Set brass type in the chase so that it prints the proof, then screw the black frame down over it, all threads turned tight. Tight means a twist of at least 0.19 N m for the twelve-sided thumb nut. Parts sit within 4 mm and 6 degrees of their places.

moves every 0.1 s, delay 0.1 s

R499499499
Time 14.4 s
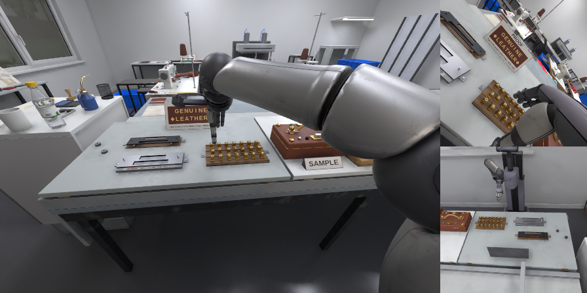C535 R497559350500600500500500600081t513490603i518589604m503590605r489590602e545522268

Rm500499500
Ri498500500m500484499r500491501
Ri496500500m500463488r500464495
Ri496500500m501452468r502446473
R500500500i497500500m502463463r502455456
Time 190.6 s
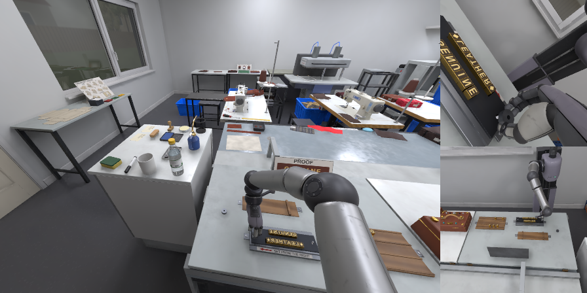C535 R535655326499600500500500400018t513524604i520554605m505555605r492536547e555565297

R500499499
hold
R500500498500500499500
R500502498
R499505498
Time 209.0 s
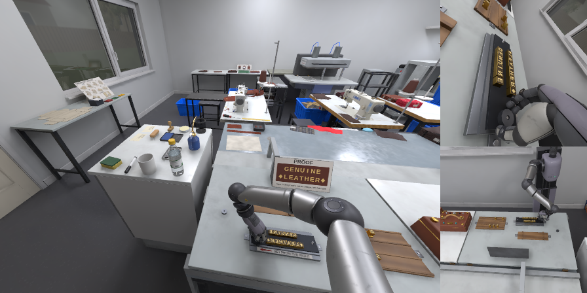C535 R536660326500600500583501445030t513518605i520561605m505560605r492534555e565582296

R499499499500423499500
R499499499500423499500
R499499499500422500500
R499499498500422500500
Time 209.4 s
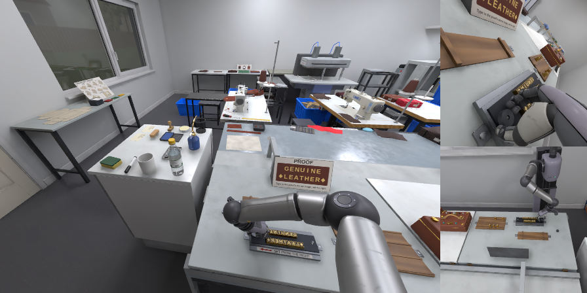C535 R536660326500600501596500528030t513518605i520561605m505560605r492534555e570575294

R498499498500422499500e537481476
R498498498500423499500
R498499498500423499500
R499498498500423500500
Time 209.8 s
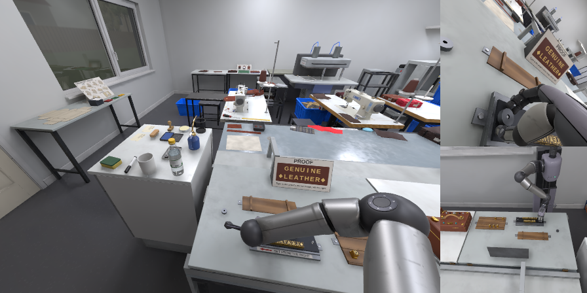C535 R536660326500600500541500591030t513518605i520561605m505560605r492534555e582568285

R498499498500423500500
R498499498501423500500
R499499499501424500500
R499499499501425500500
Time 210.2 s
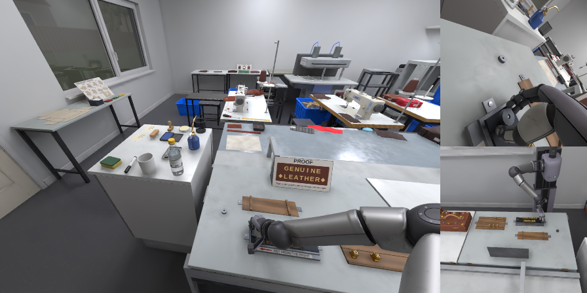C535 R535660326500600500458500591030t513518605i520561605m505560605r492534555e589562277

R500498499500425500500
R500498498499424500500e472490521
R500498498499423500500
R500499498499423500500e466510530
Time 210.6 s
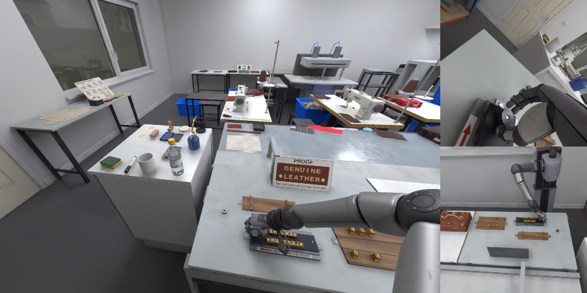C535 R535660326500600501404500529030t513518605i520561605m505560605r492534555e582558282

R500499498499423500500
R499499498499423500500
R499499498499423499500
R499499498499423499500
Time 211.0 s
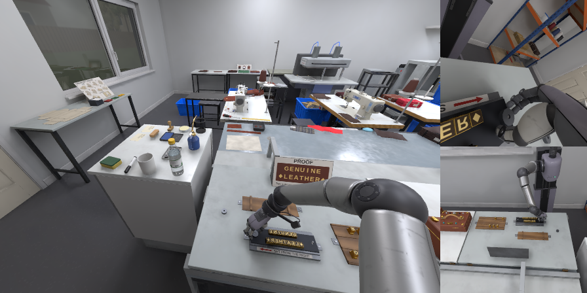C535 R536660326500600501416501446030t513518605i520561605m505560605r492534555e570563291

R499499498499423499500
R498498499499423500500
R498498499499436500500
R498498499499459500500
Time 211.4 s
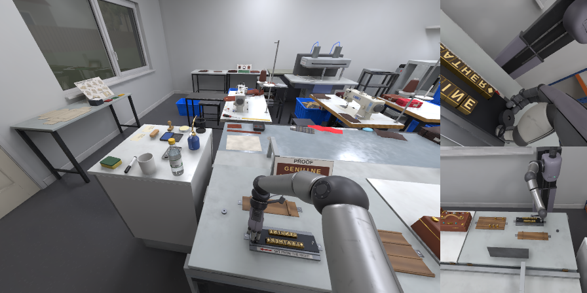C535 R536660326499600501484500401030t513518605i520561605m505560605r492534555e556567297

R499499499
R500499499500493499500
hold
hold
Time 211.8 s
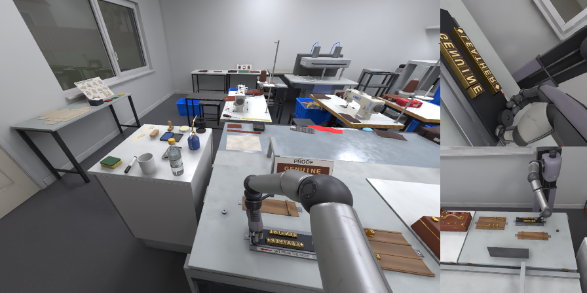C535 R536659326500600500501500400030t513518605i520561605m505560605r492534555e553567298

Rt500505500i500496500m500496500
Ri500490500m500495500
R499500499500501500500t500505500i500495500m500495500
R499500499500505500500t500500499i499494500m500495500
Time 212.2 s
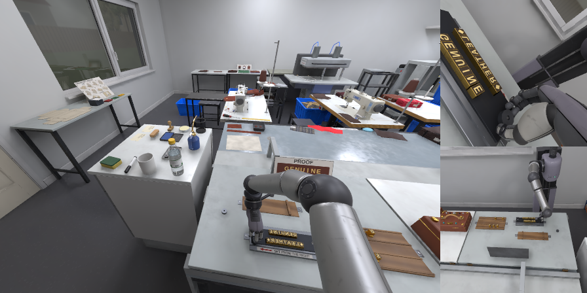C535 R536659326500600500501500400022t513521605i521554606m505556605r492534555e553567298

R499500498500524500500i499499500m500495500
R499499499500547500500t500504499i499497499m500499499
R500499499500565500500t501511498i499496498m500498498r500500498e536493488
R500499500500574500500t501516496i499494498m500496497
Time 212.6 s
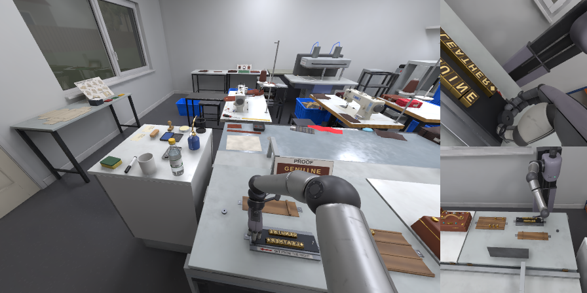C535 R536660325500600500462500407020t512522604i520553605m505555605r492534555e560567296

R500499499500577501500t502515496i499494498m500494497r500500497
R499498499500577501500
R499498499500577501500i499493498m500493498r500500498
R499498499500577500500r500500498
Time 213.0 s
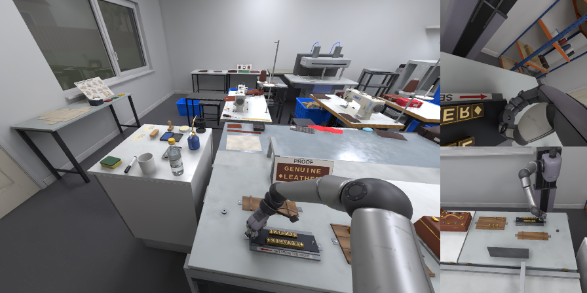C535 R535660326500600500405500468018t512523604i520553605m505555605r492534552e574562289

R499498499500578500500r500500498
R499499499500578500500
R500499499500577501500r500500498
R500499499500576500500e530512478
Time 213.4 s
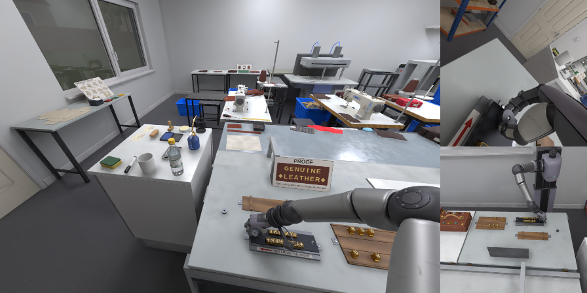C535 R535660326500600500414500552018t512523604i520553605m505555605r492534550e584558280

R500499499500575500500
R501499498499574499500r499501498
R501499498499575499500
R501499498500576499500
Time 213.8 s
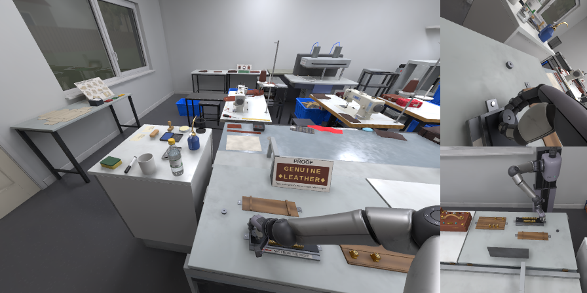C535 R535660326499600499481501598018t512524604i520554605m505555605r491535548e590565277

R500499498501577499500t503512497m499492497r500501499
R500499498501577499500e462519535
R499499498501578499500
R499499498500578499500
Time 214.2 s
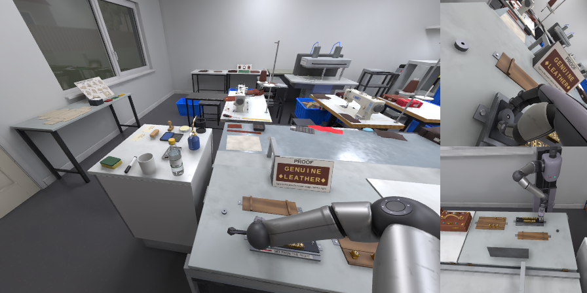C535 R536660326499600500562501578018t515523604i520554605m505554605r491536547e579571288

R499499498500578499500t499512497i499492498m500494498
R499499498500577499500
R498499498500577499500e476525513
R498499498499577499500
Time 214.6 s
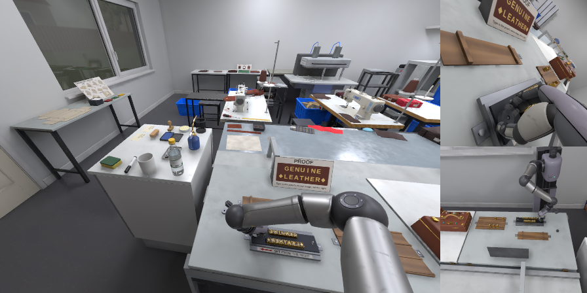C535 R536660326500600501600500503018t513523604i520553605m505554605r491536547e569578294

R498499498499578500500
R499499498500578500500
R499499498500577500500
R499499498500577500500
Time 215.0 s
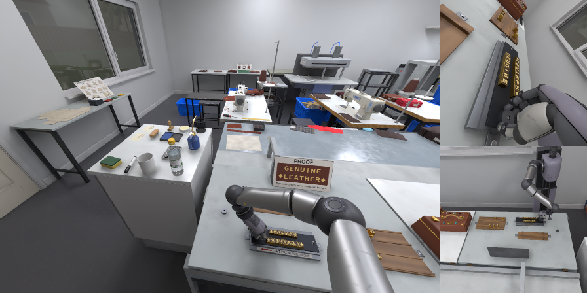C535 R536660326500600501567501426018t513523604i520552605m505554605r491536547e566584296

R499499498500577500500
R499499499500578500500
R499499499500578500500
R499499499499578500500
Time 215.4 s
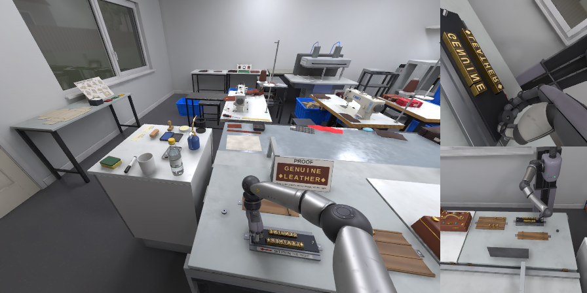C535 R536660325500600501487501401018t512523604i520552605m505554605r491536547e573588292

R499499499499577500500e545505470
R499499499499578500500t501514496i499495498m500494497
R500499499500578500500
R500499499500577501500
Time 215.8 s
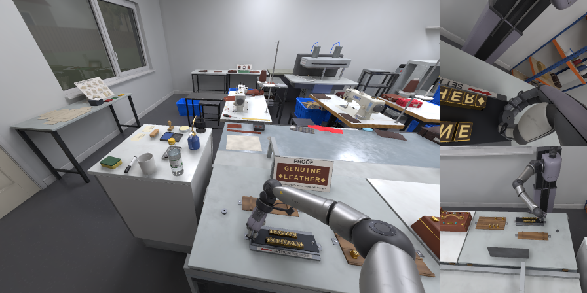C535 R536660326501600500416501446018t512523604i520553605m505555605r491536547e588588282

R500499499500572501500
R500499499500563501500
R499498499500543501500t503511497m500492497
R499498499501524501500
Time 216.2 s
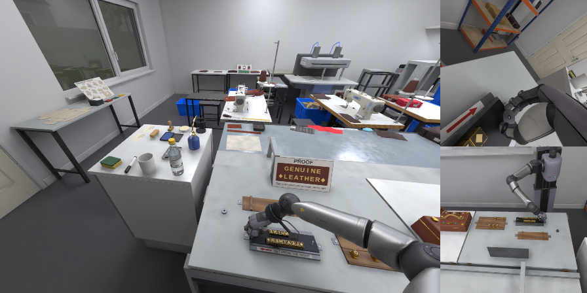C535 R536660326500600499401501515018t511524604i520553605m505556605r491536547e598585270

hold
hold
hold
hold
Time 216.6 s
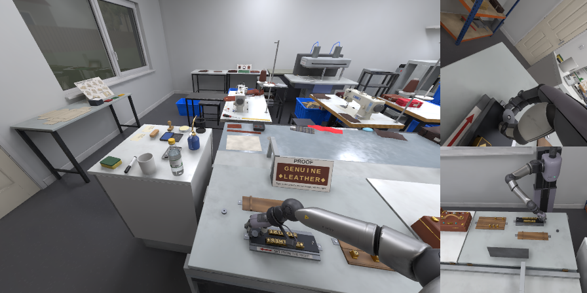C535 R536660325500600500403500524018t512524604i520554605m505556605r491536547e599585269

hold
R500499499500499500500t501506499i499496499m500495498
Rt500499500i500499500m500499500
Rt500498500i500502500m500502500
R500499499500496500500t500497500i500503500m500503500
R500499499500482499500t500497500i500504500m500504500
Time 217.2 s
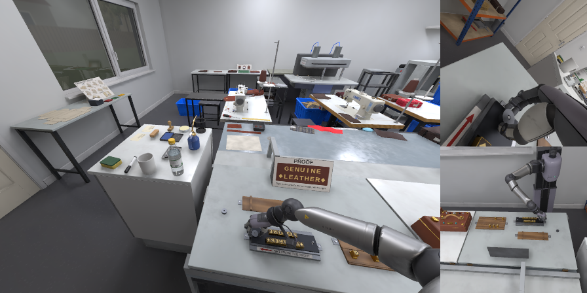C535 R536660325500600500403500523022t512522604i521555605m505557605r491536547e599585269

R499499500500464499500t500497500
R498500500500446500500
R498500500500435500500i500502500r500499503
R498499500500429501500t501499500r500498505e461511539
